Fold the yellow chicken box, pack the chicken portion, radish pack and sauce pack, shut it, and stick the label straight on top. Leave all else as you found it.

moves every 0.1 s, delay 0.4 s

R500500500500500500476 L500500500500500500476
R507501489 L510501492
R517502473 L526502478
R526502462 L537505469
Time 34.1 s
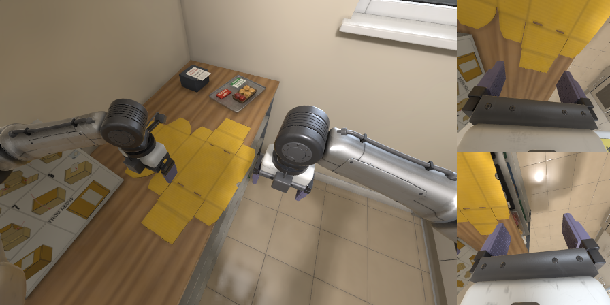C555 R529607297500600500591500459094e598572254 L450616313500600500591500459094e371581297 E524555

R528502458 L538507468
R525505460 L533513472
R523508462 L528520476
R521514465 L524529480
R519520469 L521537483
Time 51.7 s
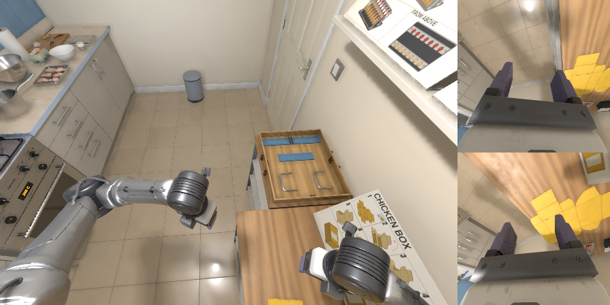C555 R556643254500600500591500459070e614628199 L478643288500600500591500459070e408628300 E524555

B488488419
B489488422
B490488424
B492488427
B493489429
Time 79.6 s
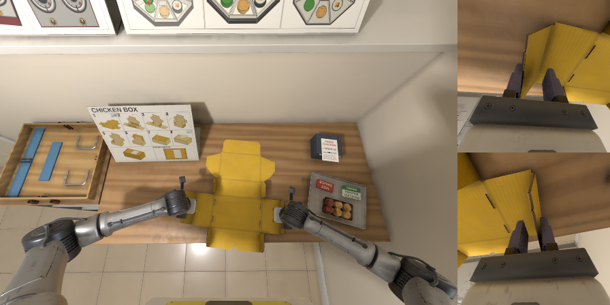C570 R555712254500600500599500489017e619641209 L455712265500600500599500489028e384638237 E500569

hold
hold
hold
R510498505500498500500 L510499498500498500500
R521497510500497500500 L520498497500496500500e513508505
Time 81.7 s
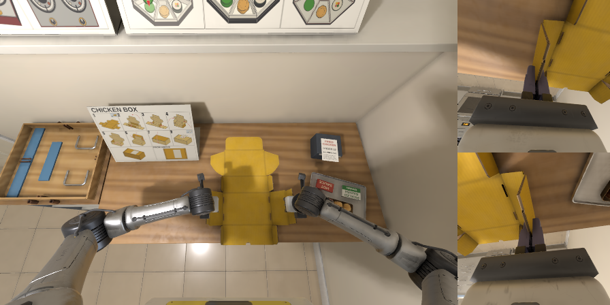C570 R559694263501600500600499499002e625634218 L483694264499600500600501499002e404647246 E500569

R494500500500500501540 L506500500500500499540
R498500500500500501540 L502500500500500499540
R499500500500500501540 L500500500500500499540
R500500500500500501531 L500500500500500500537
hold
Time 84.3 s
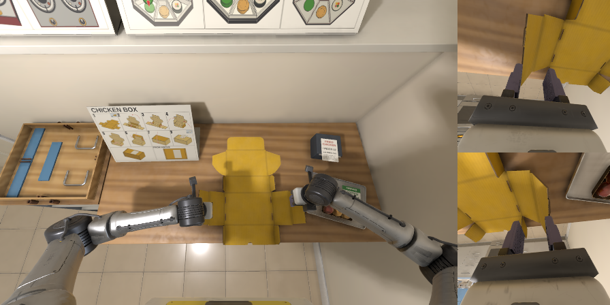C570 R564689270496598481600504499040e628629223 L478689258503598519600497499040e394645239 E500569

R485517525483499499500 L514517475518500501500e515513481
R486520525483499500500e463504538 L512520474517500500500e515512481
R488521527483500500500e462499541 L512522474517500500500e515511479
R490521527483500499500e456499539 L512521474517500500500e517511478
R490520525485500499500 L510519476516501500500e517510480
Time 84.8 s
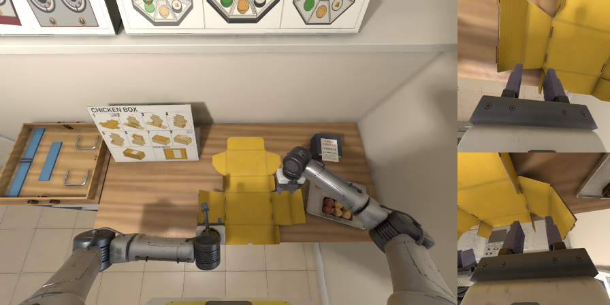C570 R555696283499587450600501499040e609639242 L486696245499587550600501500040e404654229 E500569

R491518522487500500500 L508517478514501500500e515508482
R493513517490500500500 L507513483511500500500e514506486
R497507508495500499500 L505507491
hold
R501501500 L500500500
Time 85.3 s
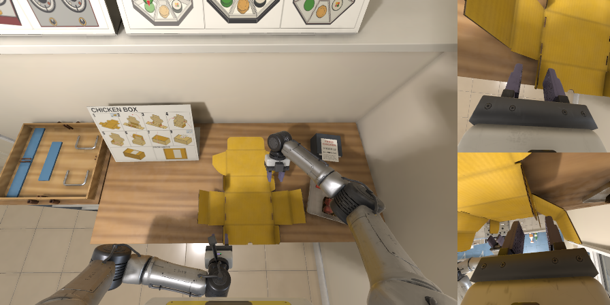C570 R550706295499570429600501499040e585638262 L491706233500570571600500499040e413659218 E500569

hold
hold
R504500501 L504500501
R508501499 L508501502
R507507492 L507507508
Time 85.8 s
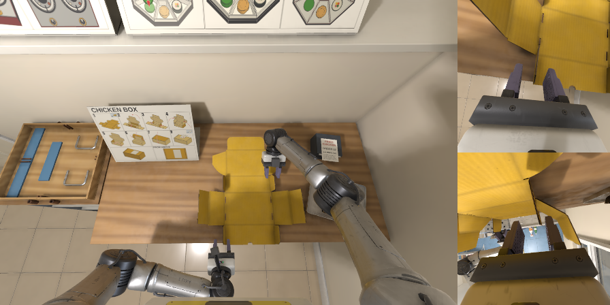C570 R549707297499567426600500499040e578637266 L492708230500567575600500500040e415660216 E500569

R503514484 L503514516
R500518480 L499518519
R499517481500500500494 L499517519500500500494
R499514485 L500513515e503500510
R499510489 L501509511
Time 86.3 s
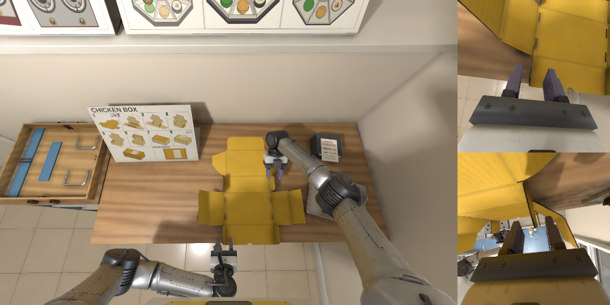C570 R552711294499567426600500499040e580639263 L495711234500567575600500500040e417660218 E500569

R499508492 L501508509
R500507492500500500494 L501507507500500500494
R500504495 L501504504
R500502498500500500494 L500501502500500500494
hold
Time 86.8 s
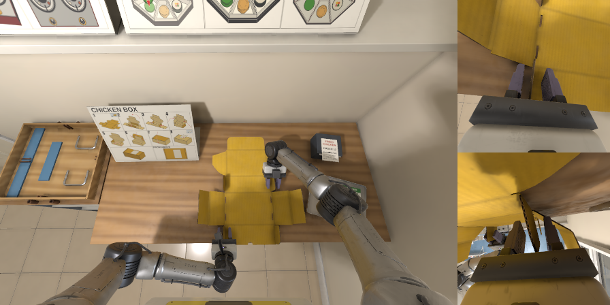C570 R551717286499567426600500499034e581643258 L495717242500567575600500500034e419660221 E500569

R499501498500500500494 L499501501500500500494
hold
R500501498499500500494 L500501501500500500494
hold
R500502499500500500496 L499501501500500500497
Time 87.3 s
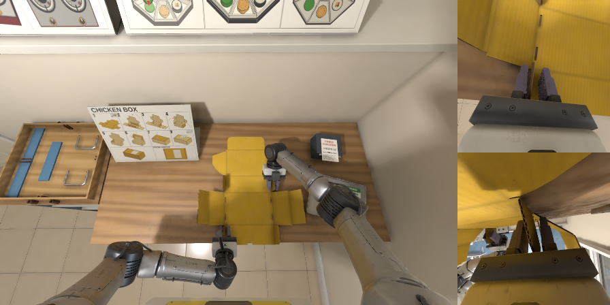C570 R551718285500568426600500499018e582643257 L495718243500567575600500500016e419660222 E500569

L499501501
R500501498499500500497 L500501501500500500497
R500501498 L500501501
hold
R500501497502500500500 L500501502497499500504
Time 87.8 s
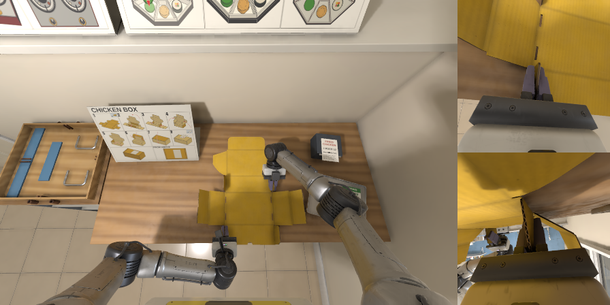C570 R551718285500568426600500499006e581643258 L495718243500567574600500500004e419660222 E500569

R500501496508500500500 L501500503492499500500
R500500495511499500504 L501500504489499499500
R500500495511499501500 L501500504489499499500
R500501495510500501500 L501501504490499499500
R499501495510500500500 L501501504490499500500e498497508
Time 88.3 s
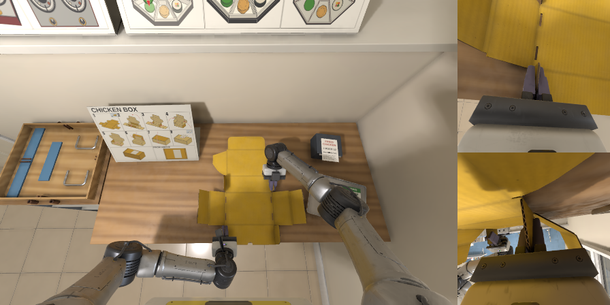C570 R551718285499571430600500499003e585643256 L495718243500571571600501499002e419660222 E500569

R499501495510500500500 L501501504490499500500e499497509
R500501495510499500500 L500501504490499499500e498498508
R500501495510499501500 L500501504490499499500
R500502495510499501500 L500502504490499500500
R499502495510500500500 L501502503490499500500
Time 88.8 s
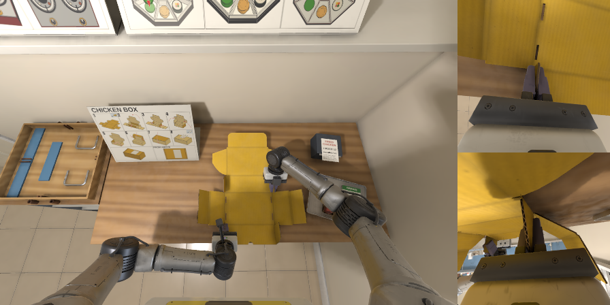C570 R551718284499585447600500499003e594644249 L495718245500584554600501499003e417659226 E500569

R499502495510500500500 L500502503490499500500
R499502495510499500500e512497492 L500502503490499499500
R500502496510499500500 L500502503490499499500
R500502496510499500500 L501502503490499500500
R500503496510500500500 L501502503490499500500
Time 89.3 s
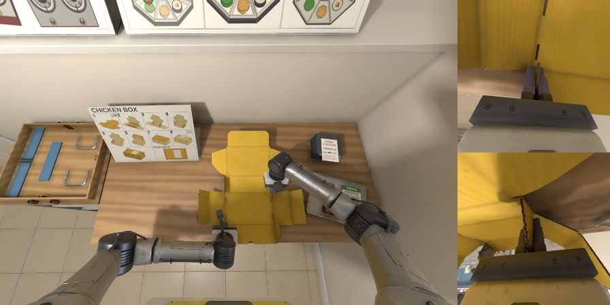C570 R551717282500592461600500499003e601643243 L495717246500592539600501499003e416658229 E500569

R500503496510500500500 L500503503490499500500
R500503496510499501500 L500503503490499500500
R500503496511499501500 L500503503490499500500e502498510
R499504496511500500500 L500503503490499500500
R499504496510500500500 L500504503490499500500
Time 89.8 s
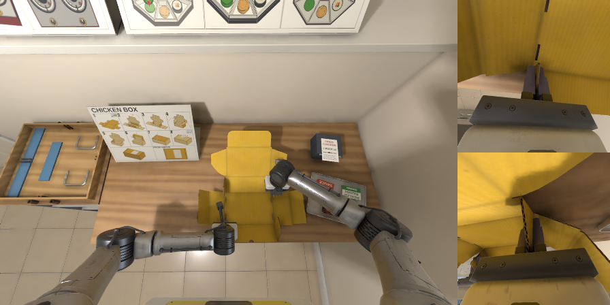C570 R551717281500598478600500499003e606642239 L495717247500598522600500499003e415657232 E500569

R500504496510500500500 L500504503490499500500
R500505496510500500500 L500504502490499500500
R500505496510500500500 L500505502490500500500
R500506497510500500500 L500506502490500500500
R500507497510499500500 L500507502490499500500
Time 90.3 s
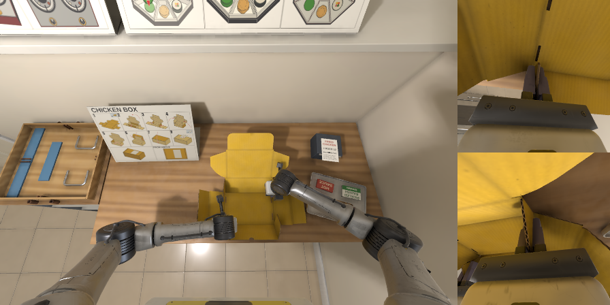C570 R551717279500600499600500499003e610642233 L496717249500600501600500499003e416655236 E500569

R500507498508499501500 L500507501493499500500
hold
hold
R499506499500500500500
hold
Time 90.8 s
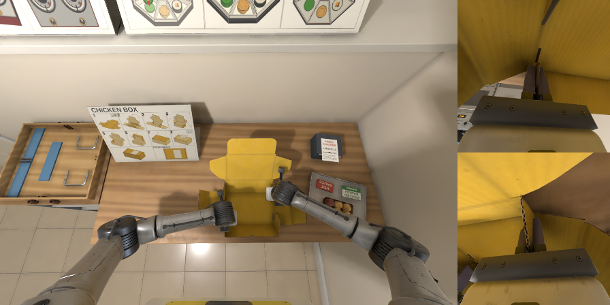C570 R551718278500599515600500500003e613643227 L496718250500599485600500499003e418655239 E500569

hold
R500507499500500500520 L500507499500499500520
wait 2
R500507499
L499507499
R502506498
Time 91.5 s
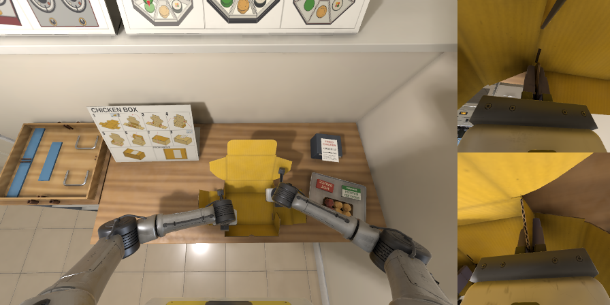C570 R551718278500599516600500499011e613643226 L496718250500599484600500499003e418655239 E500569

L497505497500500501500
R502506497499500500500 L497505497501500501500
R501507495495500500500 L497506500504500501500
R501507493491500500500 L497506502508500500500
R501507492489500500500 L497506504510500500500
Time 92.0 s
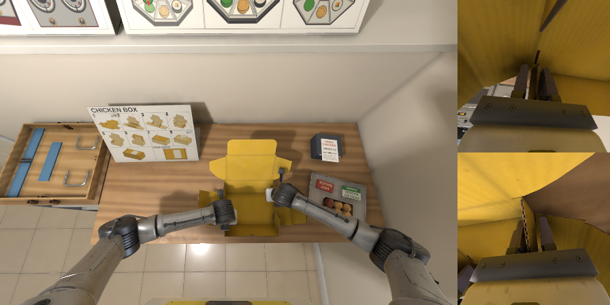C570 R551718279500599516600500500023e613643226 L496718250500599485600500500023e418655239 E500569

R502507490490501499500 L496506504510501501500
R501508487493501499500 L497507508
R501509483 L497508511502500500500
R500509482499500500500 L497509514
R501510481 L497509514e503497509
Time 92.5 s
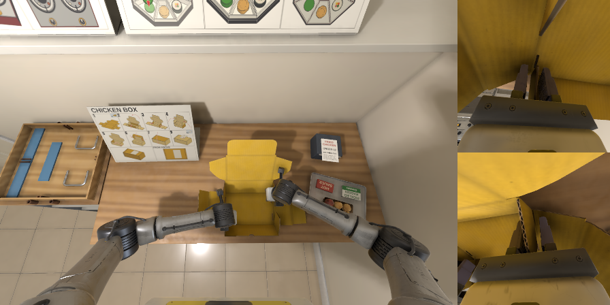C570 R551718276500600503600501500023e612642229 L495719253500600499600500500023e417655238 E500569

R501511482 L498510512
R501511485 L498510510
R500511488 L498510506
R499510490498500500494 L499509504501500501494
L499507501
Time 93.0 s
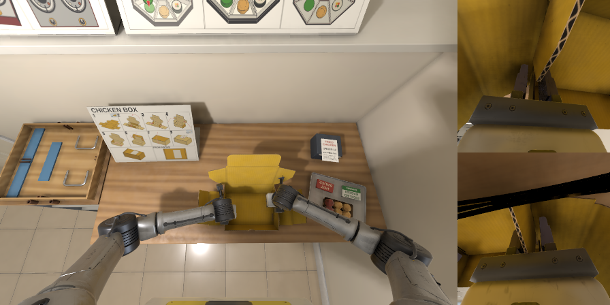C570 R551720268499600502600501499023e613643224 L495721261501600500600499500023e418654242 E500569

hold
R500506498498500499494 L499505497501500500494
hold
R500506499497500500497 L499505497501500501496
hold
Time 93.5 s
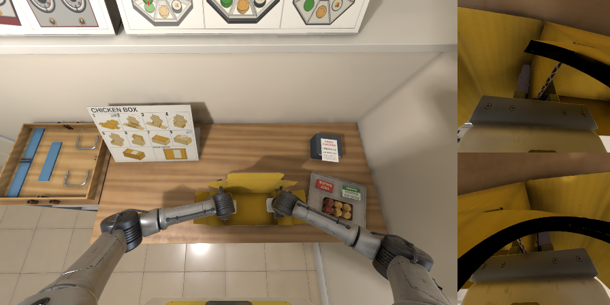C570 R551722265499600502600501499017e613643222 L496722264500600500600500500016e419653243 E500569

R500505500498500499497 L499505497501500500497
hold
hold
hold
hold
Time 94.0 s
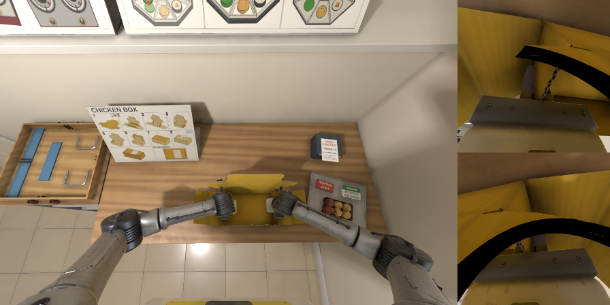C570 R551722265500600502600500499003e613643222 L496722264500600500600500500003e420653243 E500569

R500505499498499500504 L499505497501500500504
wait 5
R500505499498500500500
hold
hold
L499504498501500500521
L500503498
hold
L500502498
L500501499
L499497499501500500540
L499478499501500500540
L498458501
L495451503e487490511
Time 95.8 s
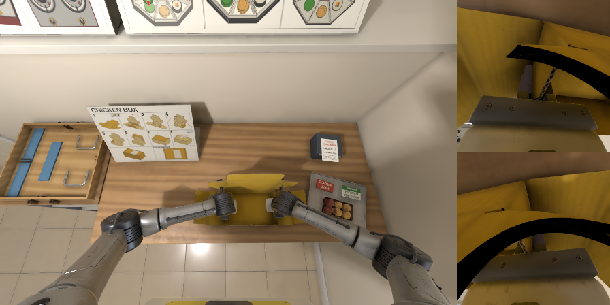C570 R551722265500600502600500499003e613643222 L496721264500600500600500500024e420653243 E500569

L490454502500500499500e482488511
L478461501500501493500
L466469500500501488500
L457475499500500486500
L456479499500500484500
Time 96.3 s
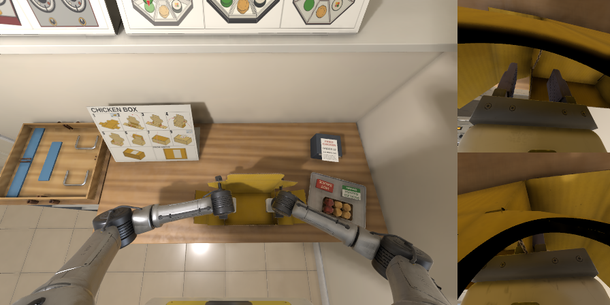C570 R551722265500600502600500499003e613643222 L493700264503600501600497499060e413650247 E500569

L456488500500500483500
L457497500500500482500
L458505499499500481500
L459509499499501481500
L464514500500500482500
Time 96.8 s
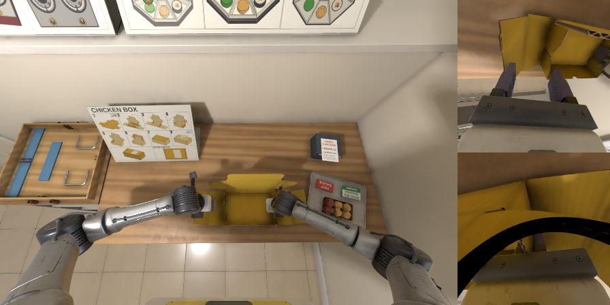C570 R551722265500600502600500499003e613643223 L473689265528596501596472499060e383637238 E500569

L472521500501500482500
L487532500501500482500
L503540501500499484500
L521540501500499490500e523528506
L534532500
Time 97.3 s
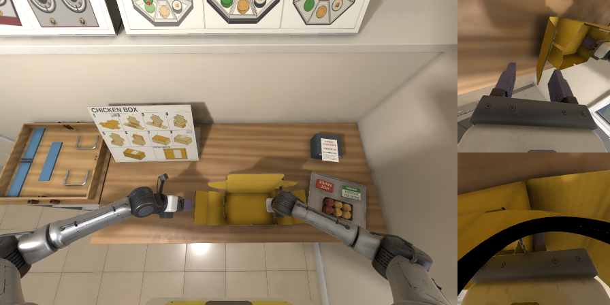C570 R551722265500600502600500499003e613643222 L453697265562579499579438499060e365622226 E500569

L540514500
L540498500
L541485501
L544480500
L545485500500500501500
